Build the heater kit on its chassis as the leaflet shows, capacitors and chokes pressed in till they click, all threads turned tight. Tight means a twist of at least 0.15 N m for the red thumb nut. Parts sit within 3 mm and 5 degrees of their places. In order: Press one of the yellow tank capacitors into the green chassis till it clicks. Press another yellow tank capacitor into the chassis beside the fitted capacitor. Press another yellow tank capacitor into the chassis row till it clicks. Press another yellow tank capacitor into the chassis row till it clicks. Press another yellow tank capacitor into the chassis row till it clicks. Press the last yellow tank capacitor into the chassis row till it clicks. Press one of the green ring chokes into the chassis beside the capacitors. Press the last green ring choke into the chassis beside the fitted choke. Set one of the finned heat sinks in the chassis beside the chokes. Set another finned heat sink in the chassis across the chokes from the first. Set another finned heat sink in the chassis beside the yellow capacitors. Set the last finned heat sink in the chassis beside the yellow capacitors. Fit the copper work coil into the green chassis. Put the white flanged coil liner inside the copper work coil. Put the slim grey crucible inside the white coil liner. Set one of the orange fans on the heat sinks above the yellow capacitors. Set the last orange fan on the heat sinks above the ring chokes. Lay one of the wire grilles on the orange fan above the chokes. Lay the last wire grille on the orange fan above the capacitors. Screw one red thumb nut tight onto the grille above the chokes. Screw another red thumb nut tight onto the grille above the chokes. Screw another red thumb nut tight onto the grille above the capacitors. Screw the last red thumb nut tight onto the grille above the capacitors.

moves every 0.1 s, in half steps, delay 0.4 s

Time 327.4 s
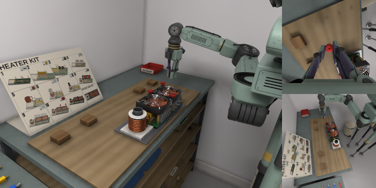C525 R546599524500600501573500431022e625560487

R479478415497422499500e491500504
R479480415497424499500e494482496
R479482415498424501500e491478495
R478484413498424501500e484494503
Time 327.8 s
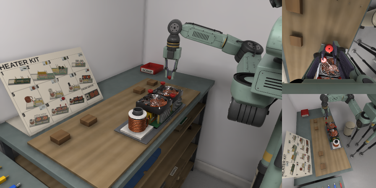C525 R541593507500600501598500479022e626556486

R477486416498424501500e475508512
R477488416497424499500e468512516
R479488415500422500500e468492507
R479490415500424500500e470480501
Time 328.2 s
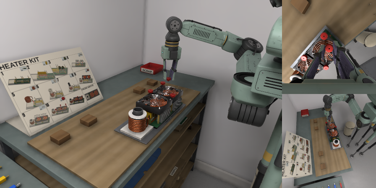C525 R537590489500600501594500534022e624554486

R478492413500422500500e461488506
R477496416497424499500e449504514
R478500413497422499500e439514516
R479500415498424501500e434514514
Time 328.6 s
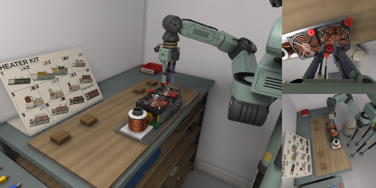C525 R533587471500600501562499578022e618552487

R478506413498422501500e427518515
R478512417500426500500e424518512
R480522427500434500500e431520509
R486530443498448501500e445524506
